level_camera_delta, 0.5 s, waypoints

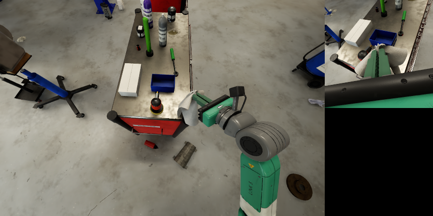R 133 372 190, -42 50 76, 88 1 48, 3. Base. Camera 1651, 0 93 36, 100 0 0

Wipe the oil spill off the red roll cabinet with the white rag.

R501500500500500500497 B600499500
